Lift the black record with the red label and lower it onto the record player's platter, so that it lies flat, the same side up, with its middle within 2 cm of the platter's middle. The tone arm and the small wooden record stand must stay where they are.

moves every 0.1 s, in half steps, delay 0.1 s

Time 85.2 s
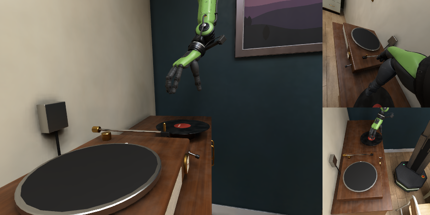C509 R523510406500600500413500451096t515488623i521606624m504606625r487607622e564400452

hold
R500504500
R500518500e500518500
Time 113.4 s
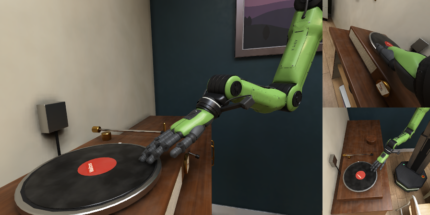C509 R514552347489599490408486464029t555604574i527643597m503653603r483643598e603520398

Rm501485513r500498502
Rm501485514
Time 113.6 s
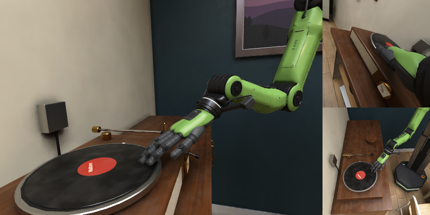C509 R514552346489599490408486463029t555604574i527643597m504653602r483643598e603520398

Rr499499502
Rm501485514
R507520493r499498502
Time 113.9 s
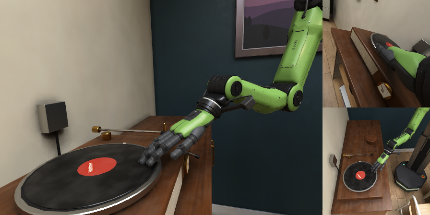C509 R514552346489599490408486463030t555604574i527643597m504653602r483644598e603520398

R505512493r499500501
R505500495
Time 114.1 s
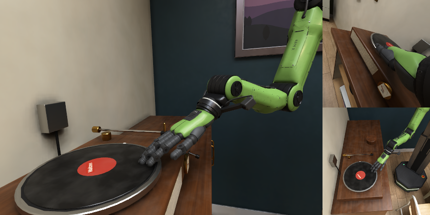C509 R514552346489599490408486463030t555604574i527643597m504653602r483644598e603520398

R503486494504500488500r499500500
R503472494r499501498
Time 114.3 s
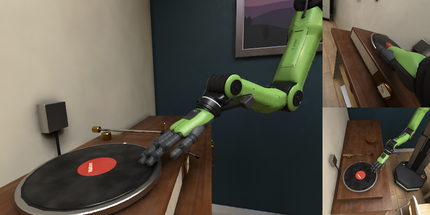C509 R514551346491599490408488463028t555604574i527643597m504651605r482644599e602520397

R505456495r500501498
R506440497m501493505
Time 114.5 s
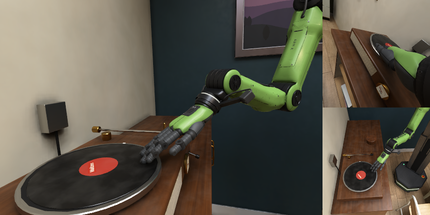C509 R514548346492599491408489464025t555604574i527643597m504645610r482644599e601519397

R514426502m500506494
R523422509500500498500m499512489
